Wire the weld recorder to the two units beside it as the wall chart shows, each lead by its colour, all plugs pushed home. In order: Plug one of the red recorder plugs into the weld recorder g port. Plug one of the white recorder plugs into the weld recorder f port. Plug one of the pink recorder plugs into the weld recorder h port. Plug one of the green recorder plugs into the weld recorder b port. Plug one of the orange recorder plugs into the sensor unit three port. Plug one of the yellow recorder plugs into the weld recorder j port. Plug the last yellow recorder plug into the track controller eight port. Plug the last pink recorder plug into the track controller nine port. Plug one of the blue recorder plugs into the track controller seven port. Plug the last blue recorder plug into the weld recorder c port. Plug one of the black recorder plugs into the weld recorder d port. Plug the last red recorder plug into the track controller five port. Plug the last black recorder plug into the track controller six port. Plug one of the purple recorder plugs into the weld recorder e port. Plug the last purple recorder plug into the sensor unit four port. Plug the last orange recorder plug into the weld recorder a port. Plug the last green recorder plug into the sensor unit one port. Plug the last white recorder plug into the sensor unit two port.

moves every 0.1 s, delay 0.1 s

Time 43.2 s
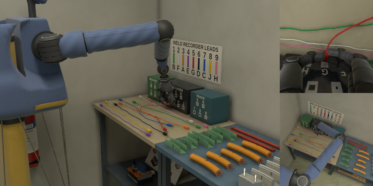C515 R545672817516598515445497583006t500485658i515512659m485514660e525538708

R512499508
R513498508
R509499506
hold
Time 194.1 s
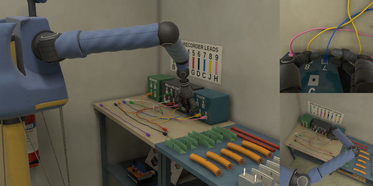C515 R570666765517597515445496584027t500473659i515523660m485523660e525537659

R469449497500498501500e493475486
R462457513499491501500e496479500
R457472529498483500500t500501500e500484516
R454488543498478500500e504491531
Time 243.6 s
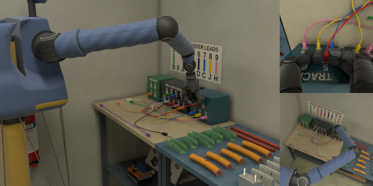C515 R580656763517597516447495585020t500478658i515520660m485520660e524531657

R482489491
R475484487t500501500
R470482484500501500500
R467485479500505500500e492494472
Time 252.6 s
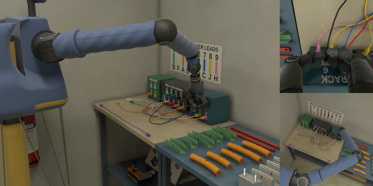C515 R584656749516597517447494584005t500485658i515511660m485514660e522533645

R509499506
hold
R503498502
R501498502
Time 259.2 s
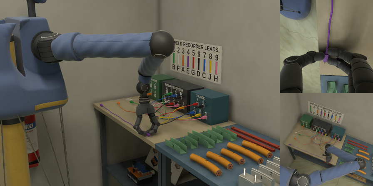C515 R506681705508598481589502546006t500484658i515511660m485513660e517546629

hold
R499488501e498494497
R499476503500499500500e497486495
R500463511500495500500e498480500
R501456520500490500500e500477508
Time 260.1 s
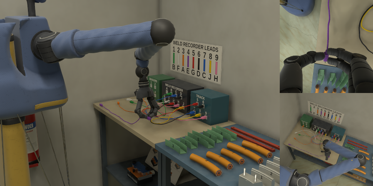C515 R507658718511598483577502564005t500485659i515511660m485514660e519531637

R504472559499477500500e508479550
R504481563500476500500e507484553
R505491566500476500500e507491555
R505498566500477500500e506497554
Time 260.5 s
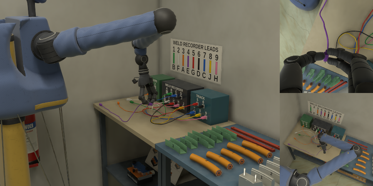C515 R510646742516598486552503585005t500485659i515511660m485514660e522521658

R505502566500478500500e504501554
R505504565500478500500e502502552
R505504565501478500500
R505504567501478499500
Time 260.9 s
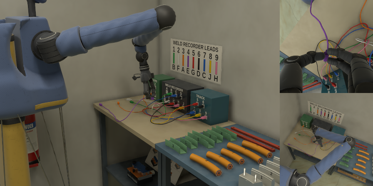C515 R513647770519598490522505597005t500485659i515511660m485514660e524520683

R505506567501478499500e497507549
R505508566501478499500e495507548
R506511564501478499500e494511546
R506518563501478500500e494516544
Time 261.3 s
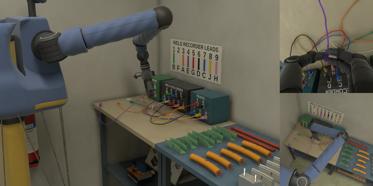C515 R515649798521598496490506599005t500485659i515511660m485514660e522521706

R506526560501478500500e493521544
R506530557501478499500e493523540
R508531550502480498500e493523535
R512527541502484498500
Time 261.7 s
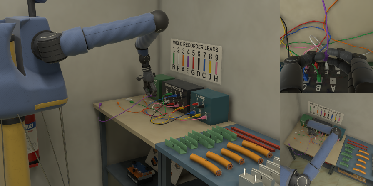C515 R518659823520598502459507591005t500485659i515511660m485514660e518528726

R518522530502491499500
R522517521
R522513514
R519510510501500499500
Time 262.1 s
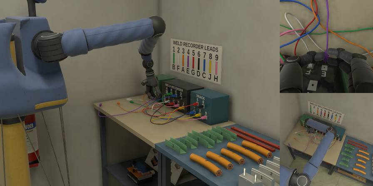C515 R525669838520598506446506584005t500485659i515511660m485514660e516536736

R511505505
hold
hold
hold
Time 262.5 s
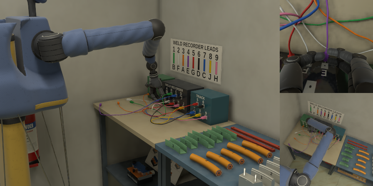C515 R530672841520598506446506584005t500485659i515511660m485514660e515539738

R499499500
hold
hold
R499499500
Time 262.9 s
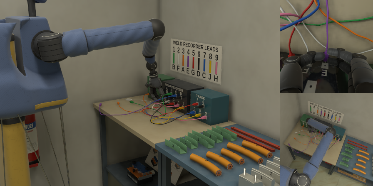C515 R530672841520598507446506584005t500485659i515511660m485514660e516539738

hold
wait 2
R501499503500502500500
R504498505500503500500
R505498506500503500500
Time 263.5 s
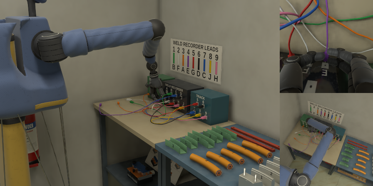C515 R531672841520598506447506585005t500485659i515511660m485514660e515539738

R505498505
R505499504
R506498503e498502505
Re498501505
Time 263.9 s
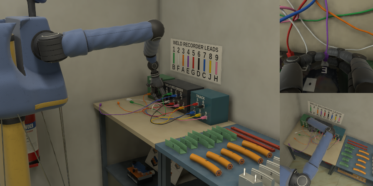C515 R533672843521598506449506586005t500485659i515511660m485514660e515540740

hold
hold
hold
R503499502
R507500504
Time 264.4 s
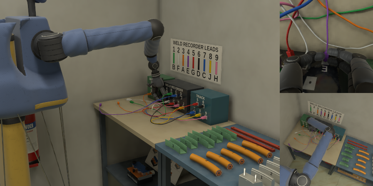C515 R534672843521598506449506586005t500485659i515511660m485514660e514539740

R509500506
R511500506
R508500505
hold
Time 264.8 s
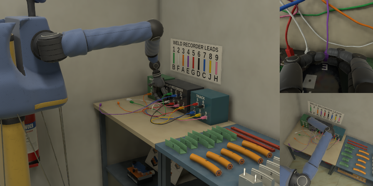C515 R536672844520598506449506586005t500484659i515511660m485514660e514540742

R505500503
R504500502
hold
hold
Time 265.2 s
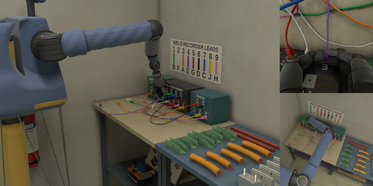C515 R536672844521598506449506586005t500484659i515511660m485514660e514540742

R507500504
R509500506
R510500506
hold
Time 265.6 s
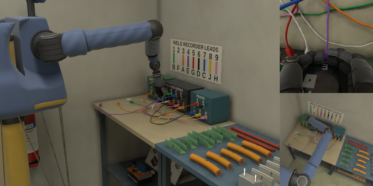C515 R536672844520598506449506586005t500484659i515511660m485514660e514540742

R506500504
R504500502
R503500502
hold
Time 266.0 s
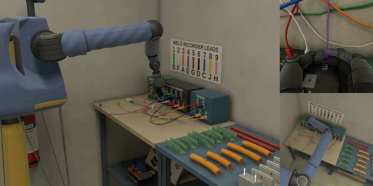C515 R536672844521598506449506586005t500484659i515511660m485514660e514540742

hold
R501500501t500516490i500488493m500486493
R500500501t500507495i500497496m500495496
Rt500496499i500508499m500505499
R499500500t500492500i500511500m500508500
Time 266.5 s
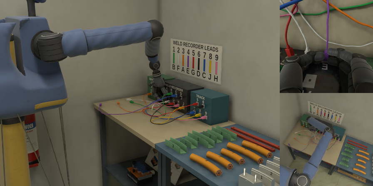C515 R536672844521598506449506586006t500484659i515511660m485514660e514540741

Rt500491501i500512501m500509501
Rt500492502m500509502
Rt500493502i500502501m500507502
R499497499t500495501
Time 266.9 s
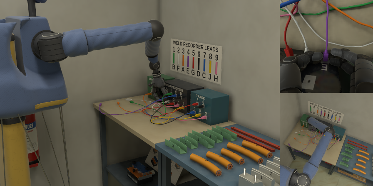C515 R536672845521598506449506586022t500478658i515523660m485521659e514540741

R496491496501499500500i500499500
R493485494502497501500e504491489
R491481492502497502500m500499500
R491482492502497502500t500499500m500497500
